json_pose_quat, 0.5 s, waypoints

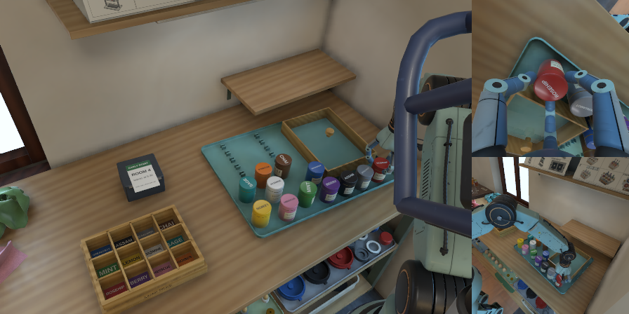R 337 -504 74, 0 0 -100, 12 99 0, 50, tips 0 -33 147, 29 17 147, -29 16 147. Base. Camera 15 490 974, 50 -50 -71, -66 -75 5
{"arm": {"position": [0.337, -0.504, 0.074], "rotation": [0.002, 0.061, 0.998, -0.002], "gripper": 0.050, "thumb": [0.000, -0.033, 0.147], "index": [0.029, 0.017, 0.147], "middle": [-0.029, 0.016, 0.147]}, "base": [0.000, 0.000, 0.000]}

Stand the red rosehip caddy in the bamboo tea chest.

{"arm": {"position": [0.337, -0.504, 0.072], "gripper": 0.032, "thumb": [0.000, 0.000, 0.131], "index": [-0.010, -0.006, 0.123], "middle": [0.010, -0.005, 0.123]}}
